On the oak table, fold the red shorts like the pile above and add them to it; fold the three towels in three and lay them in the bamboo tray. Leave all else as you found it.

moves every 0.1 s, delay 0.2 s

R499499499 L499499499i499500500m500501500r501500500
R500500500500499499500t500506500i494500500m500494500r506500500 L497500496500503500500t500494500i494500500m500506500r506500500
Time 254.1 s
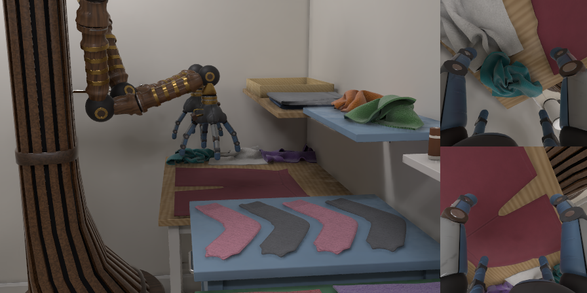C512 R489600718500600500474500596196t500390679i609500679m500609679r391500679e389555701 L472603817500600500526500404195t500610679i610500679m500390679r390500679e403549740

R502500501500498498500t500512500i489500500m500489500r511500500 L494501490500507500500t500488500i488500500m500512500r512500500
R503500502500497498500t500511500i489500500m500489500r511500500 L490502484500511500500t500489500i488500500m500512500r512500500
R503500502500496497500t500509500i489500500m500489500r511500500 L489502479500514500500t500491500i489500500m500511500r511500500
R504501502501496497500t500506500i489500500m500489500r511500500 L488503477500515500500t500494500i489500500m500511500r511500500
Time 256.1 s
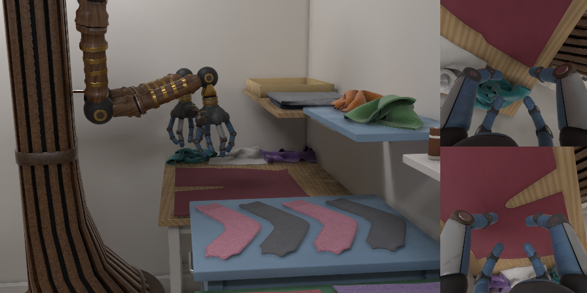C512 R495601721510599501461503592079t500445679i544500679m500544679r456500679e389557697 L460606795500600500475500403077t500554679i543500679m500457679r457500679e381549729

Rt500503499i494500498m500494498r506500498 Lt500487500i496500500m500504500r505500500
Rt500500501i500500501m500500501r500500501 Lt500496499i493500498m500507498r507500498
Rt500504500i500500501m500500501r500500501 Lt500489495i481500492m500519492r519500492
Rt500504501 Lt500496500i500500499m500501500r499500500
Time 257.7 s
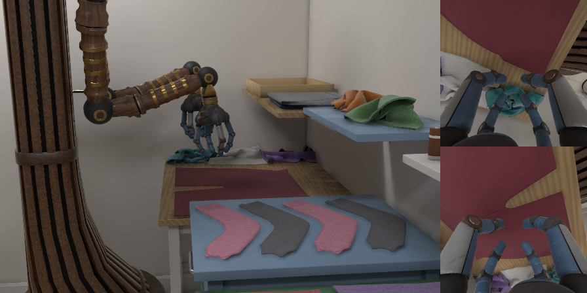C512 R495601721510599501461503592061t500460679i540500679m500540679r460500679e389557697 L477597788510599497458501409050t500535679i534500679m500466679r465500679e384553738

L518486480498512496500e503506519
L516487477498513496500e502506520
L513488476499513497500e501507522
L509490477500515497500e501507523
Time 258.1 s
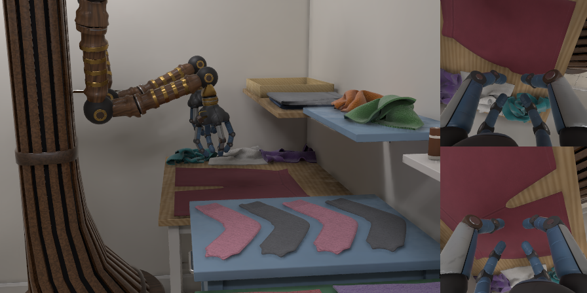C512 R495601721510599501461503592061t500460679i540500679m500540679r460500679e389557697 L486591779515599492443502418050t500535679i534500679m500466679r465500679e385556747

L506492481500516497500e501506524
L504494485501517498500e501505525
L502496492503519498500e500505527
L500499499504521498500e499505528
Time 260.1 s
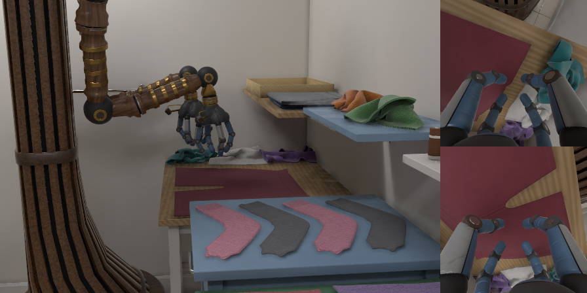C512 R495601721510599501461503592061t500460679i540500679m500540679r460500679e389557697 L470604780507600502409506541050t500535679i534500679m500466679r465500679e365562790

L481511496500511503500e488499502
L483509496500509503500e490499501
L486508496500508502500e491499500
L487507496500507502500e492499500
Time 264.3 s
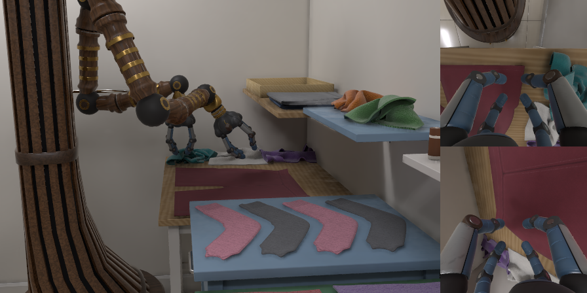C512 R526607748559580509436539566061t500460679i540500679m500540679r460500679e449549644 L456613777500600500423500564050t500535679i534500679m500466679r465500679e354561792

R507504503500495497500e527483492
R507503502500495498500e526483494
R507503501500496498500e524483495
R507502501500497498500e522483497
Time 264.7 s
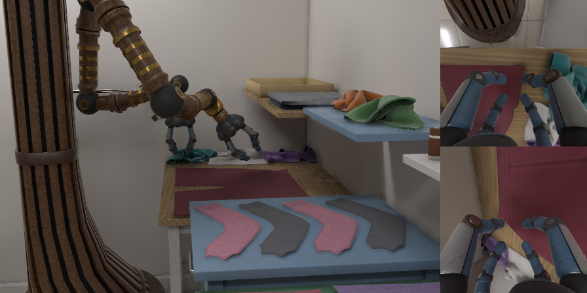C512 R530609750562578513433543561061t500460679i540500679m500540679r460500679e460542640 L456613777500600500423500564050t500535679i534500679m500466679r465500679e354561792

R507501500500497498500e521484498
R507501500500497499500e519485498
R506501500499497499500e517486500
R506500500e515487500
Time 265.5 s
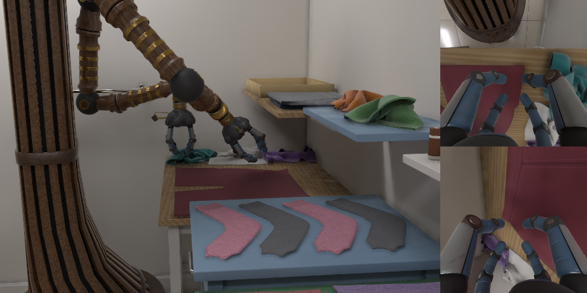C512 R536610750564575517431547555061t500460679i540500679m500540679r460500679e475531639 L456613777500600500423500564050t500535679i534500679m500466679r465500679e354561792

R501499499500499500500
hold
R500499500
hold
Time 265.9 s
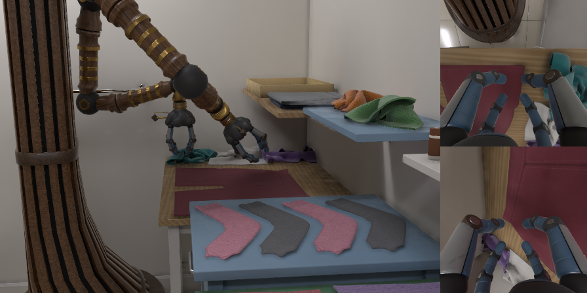C512 R538610750564574518430547554061t500460679i540500679m500540679r460500679e476529638 L456613777500600500423500564050t500535679i534500679m500466679r465500679e354561792

hold
R500500500 L499500500
R507504503500502500500t500497500i503500500m500503500r497500500 L499502500
R516509507499503500500 L499505500
R519511509499504500500t500498500 L499507500
R519510509500504500500 L499508501
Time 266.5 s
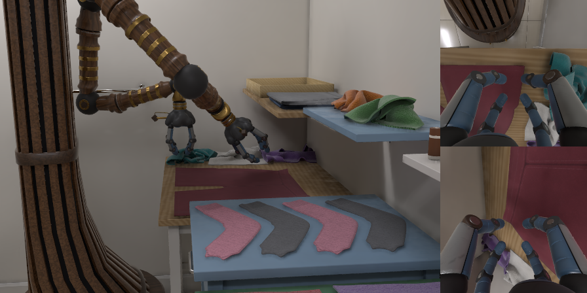C512 R540612751564575517431547556063t500458679i541500679m500541679r459500679e477529642 L456613777500600500423500564050t500535679i534500679m500466679r465500679e354561792

R518510509501504500500 L498509501
R519510508500504500500 L498510500500500500500
R519510508500504501500 L499510500
R518509508500504501500 L499510500
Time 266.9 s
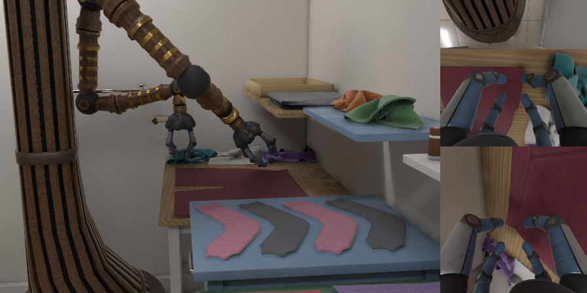C512 R549617755565575512435547560066t500457679i543500679m500543679r457500679e479530652 L456617778500600500423500564050t500535679i534500679m500466679r465500679e353561792

R513507505 L499511500
R507504502500501500500 L499511500
R505504500500501501500 L499510500
R506505501500501502500 L498511500
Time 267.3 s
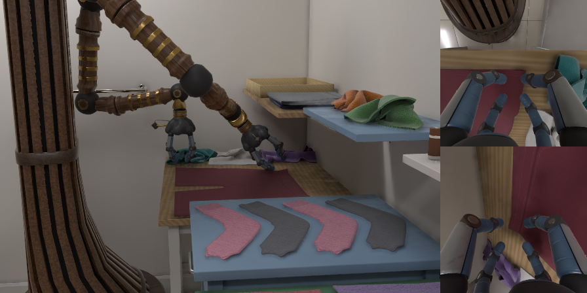C512 R556621757564576509437546562066t500457679i543500679m500543679r457500679e480529659 L455622778500600500423500564050t500535679i534500679m500466679r465500679e352561792

R507506502500502502500 L499511500
R507507502500502502500 L499510500
R506507502500501502500 L499509500
R507505501500501502500 L499508500
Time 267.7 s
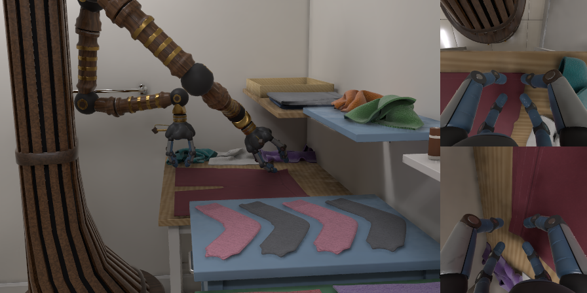C512 R559624758562578507437544564066t500457679i543500679m500543679r457500679e481529664 L455628778500600500423500564050t500535679i534500679m500466679r465500679e352561792

R505505501500501502500 L499507500
R504504500500501501500 L499506500
R502502500 L499503500
hold
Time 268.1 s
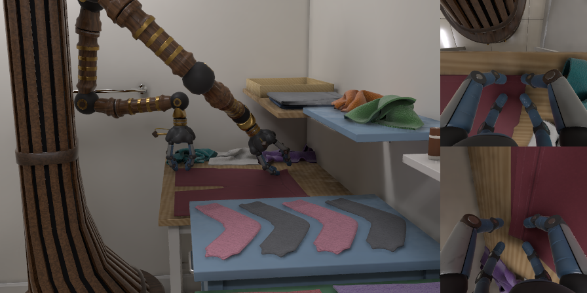C512 R562627759560580506437543565066t500457679i542500679m500543679r457500679e481528668 L455631778500600500423500564050t500535679i534500679m500466679r465500679e352561792

Ri501501500m500501500
hold
Lt500500501i501500501
R500502499m500501500 L499502500
R500503499 L499503500
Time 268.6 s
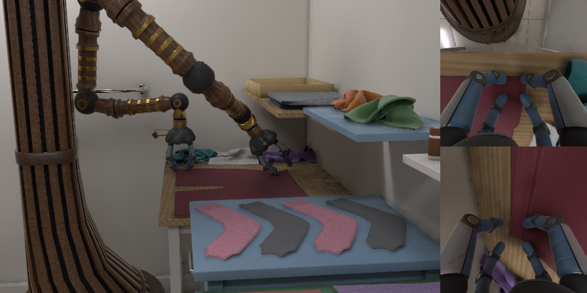C512 R563627759560580506437542565066t500457679i542500678m500542679r457500679e481528668 L455631778500600500423500564050t500535679i534500679m500465679r465500679e352561792

hold
Ri502502501 Li502501501
hold
Rm501502501
Rt500503500i500502501m501499501r504500500 Lt500497500i498501501m500503500r503500500
R500503498t500506500i494501501m501493501r506500500 L500503499t500494500i496500500m500505500r505500500
R499503497i491501501m501491501r506500500 L501503498i495500500m500505500
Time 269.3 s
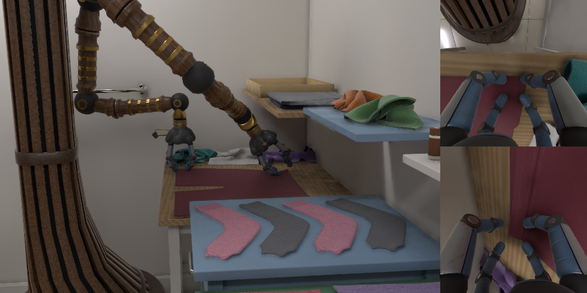C512 R563627759559580506437542565065t500457679i542499678m499542678r457500679e481528669 L455631778500600500423500564050t500535679i534500679m500465679r465500679e352561792

R498503497t500506500i497501501m501496501r506500500 Lt500495500i495500500m500506500r505500500
R498503496t500505500i496501500m501496500r505500499 L501503499t500499500i499500501m500502500r502500500
R498503496t500507497i493501497m501492496r510500496 L501503499t500491496i488500495m500514494r514500494
R498503496t500502500i499501501m501499500r502500500 L500503499t500483491i477500487m500526486r525500486
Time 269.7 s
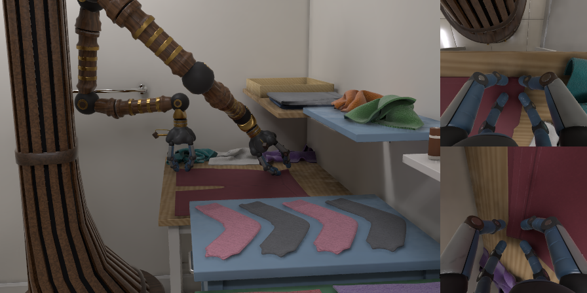C512 R562628758560580506437542565051t500464679i535499679m499534679r464500679e481528667 L456631778500600500423500564038t500528679i529500678m500470679r470500679e353561792

L500502499t500483491i476500487m501526486r525500486
Ri504502502 Lt500492496i488500494m501515492r512500494
Ri504502502m501503502 Lt500499500i498500500m500504498r502499500
Ri505502502 Lt500501502i502500502m499501501r499499502
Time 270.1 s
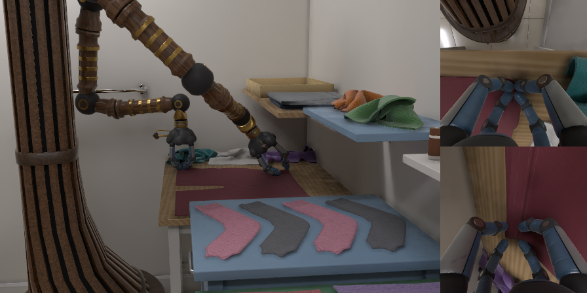C512 R562629757560580506437542565043t500468679i530499677m499531677r468500679e480529667 L456632777500600500423500564010t500515673i513500670m500485672r487501671e353561792

Rt500503500i501502502m501500502r503500500 Lt500500501i501500501m499502500r500499501
R499502498t500506500i498501501m501494501r506500500 L499500499t500491496i489500494m500514493r511499494
R498503496i497501501m501496501 L500500499t500484490i479500486m500524484r522499485
R498503496t500506500i496501501m501495500r506500500 Lt500484490i479500486m500524484
R498502496t500505500i497502501m501496500r505500500 L500500499t500484490r521499485
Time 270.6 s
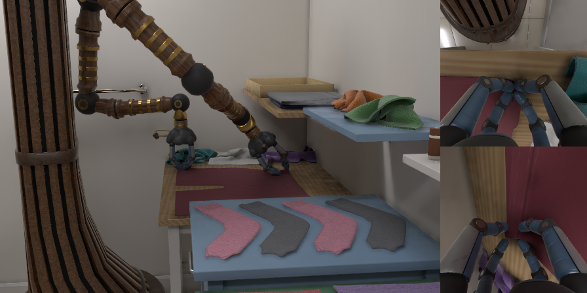C512 R561629757560580506437542565035t500472679i527498678m499527679r472500679e480529666 L456632777500600500423500564009t500515674i512500671m501486673r488501672e353561792

R498502495t500502499i500502500m501499500r502500499 L500500498
R498502495t500506497i494502497m501492497r509500496
R499502497t500501500i500502501m502499501r502500500 L500500499
Rm502500501
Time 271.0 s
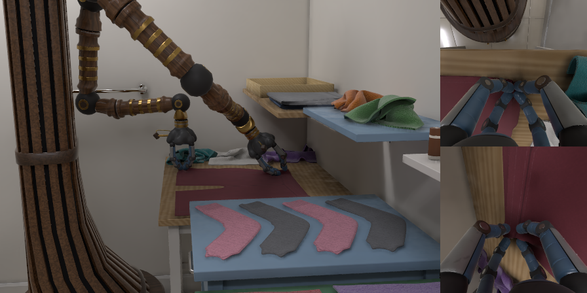C512 R560630755560580506437542565026t500477678i522499677m498523678r477500678e480530665 L457632777500600500423500564009t500514674i511499671m501486673r488501672e353561791

Ri503502503
Rm502503501 Li480501486
Rt500503500i501501502m502499501r503500500
R499501498t500505500i497501501m501497501r506500500
R498502497t500505500
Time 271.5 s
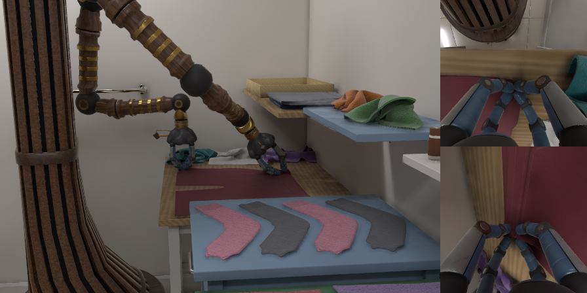C512 R560630755560580506437543565024t500478679i520499678m499521678r478500679e479530665 L457632777500600500423500564009t500514674i511499671m501486673r488501672e354561791

Rt500505500i496501501m501495501r506500500e502498502
R499502497t500505500i496501501m502495500r506500500
R499502496t500505500i495502501m503494500r506500500
R499502496t500505500i494502500m504498499r507500499
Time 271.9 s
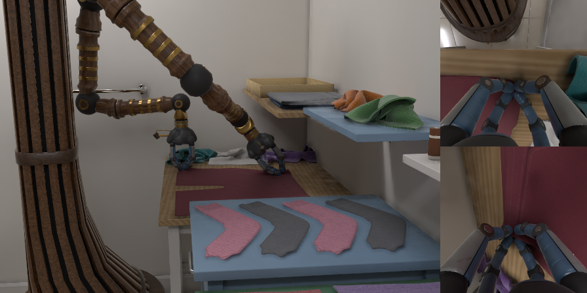C512 R560630755560580506437542565014t500484679i516498679m496518680r484500680e480529664 L457632777500600500423500564009t500514674i511499671m501486673r488501672e354561791

Rt500506500i493503499r508500499
Rt500507499i492503499r509500500
Rt500508499i492503500r510499500
Rt500509499i491502500r510499498
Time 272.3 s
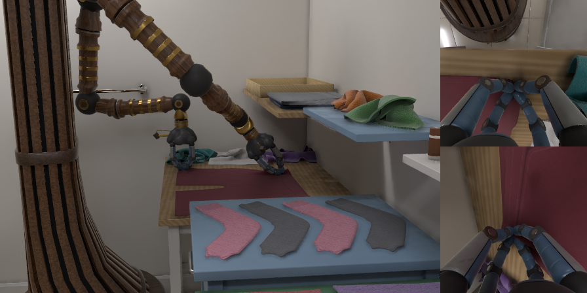C512 R559630754560580506437542565009t500488681i512498681m497517679r489501682e480529663 L457632777500600500423500564009t500514674i511499671m501486673r488501672e354561791

Rt500510498i489502498r507499497
Rt500517490i476502488m502482491r524499488
Rt500527482i462501476m502468480r539498476
Rt500533475i452501465m502460471r549498465
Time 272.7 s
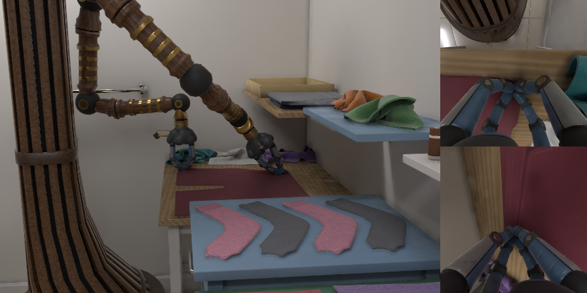C512 R559629754560580506437543565008t500490683i510499684m498517680r491502683e480529663 L457632777500600500423500564009t500514674i511499671m501486673r488501672e354561791

Rt500532477m503464473
hold
L500499499
R501501495 L500493495500500499500
R501497492500500498500 L500485490500500498500
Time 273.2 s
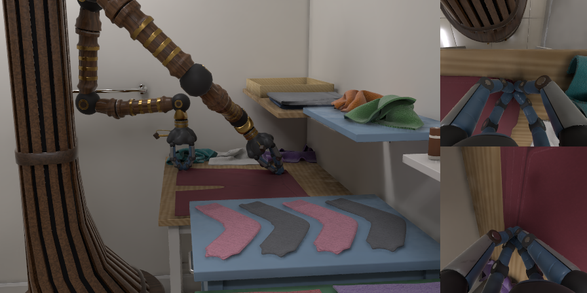C512 R559629754560580506437543565002t500491681i510499684m497513678r492502683e480529663 L457632777500600500423500564009t500514674i511499671m501486673r488501672e354561791

R501493490500500497500 L500481486500500497500m499523484r521499486
R500490490501499497500 L500480483500500496500r521499486
R500489489501499496500 L500480481499500495500
R500489488500499496500 L500480479499500495500t500484490
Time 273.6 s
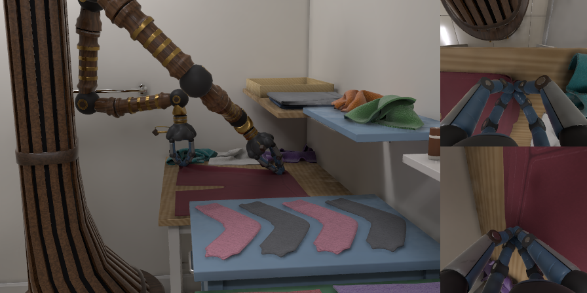C512 R560627751562578507438544565003t500491681i511499684m498513678r493502682e479530658 L458625771505600500423504564007t500514674i510499671m502487673r489501672e352561792

R500489487500499496500 L500480477500500495500
R501489487501499495500 L501480477500500495500m498523484
R500494491 L500487485499500496500
Lr520498486
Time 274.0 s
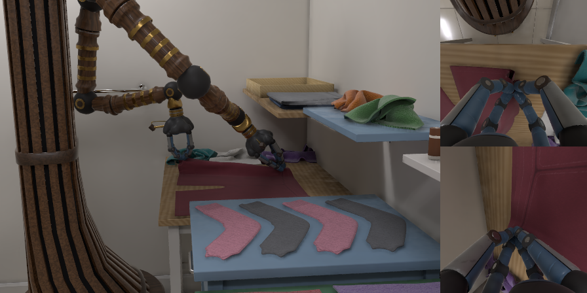C512 R560622745567574508440548564003t500491681i511499684m498513678r493502682e477530650 L458616761512599500424510564006t500513674i510498671m502487673r490502671e351560792

L499500500r520498486
hold
hold
hold
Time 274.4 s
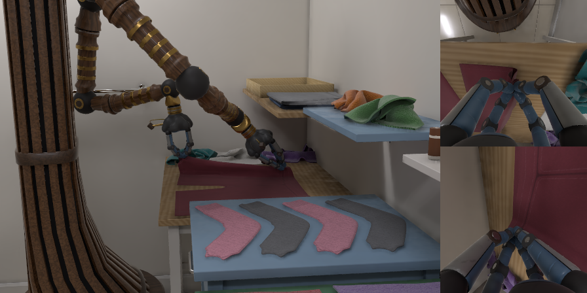C512 R560622745568573508440548564003t500491681i511499684m498513678r493502682e477531649 L458615760514599499424512564006t500513674i510499671m502487673r490502671e350560793

hold
L499500500
hold
hold
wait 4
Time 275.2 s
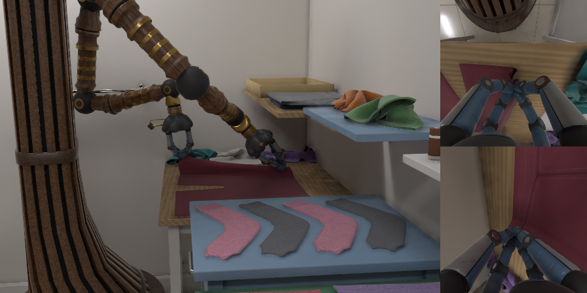C512 R560622745568573508440548564003t500491681i511499684m498513678r493502682e477531649 L458615760514599499424512564006t500513674i510499671m502487673r490502671e350560793

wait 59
R500494493500500497500 L500491488500500497500
R500490487500499495500 L501482476500500494500
R500489483501499494500 L501478470500500493500
R501489482501499494500 L501479468499500493500
R501490482501498495500 L501480468499500492500e505501501
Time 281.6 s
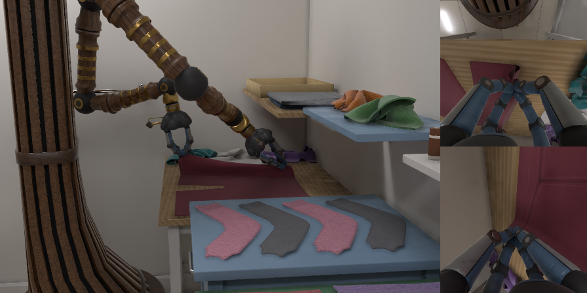C512 R561619740572569509443551564003t500491681i511499684m498513678r493502682e475531643 L459609752521598498425517564006t500513674i510499671m502487673r490502671e350560792

R501490482501498496500 L502481468500500492500m498523484e506501501
R501491482 L501483466499500493500
R501491482500499499500 L501484465499500495500
R502491481500498499500 L502485465
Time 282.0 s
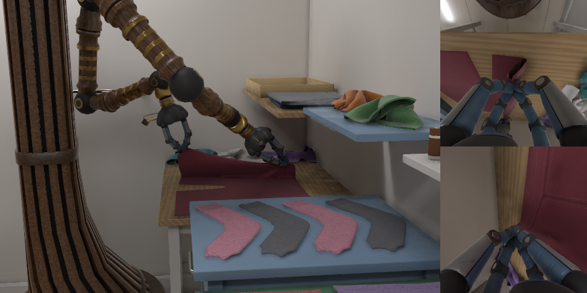C512 R561615732575565512444554563003t500491681i511499684m498513678r493502682e473530634 L461601737532595498427526563006t500513674i510499671m502487673r490502671e353561792

R502493480 L503486464500501499500i480501487
R502494480500499500500 L503489464
R501495480500498500500 L502491463
R501495480 L502493463499500500500t500484490i480501486
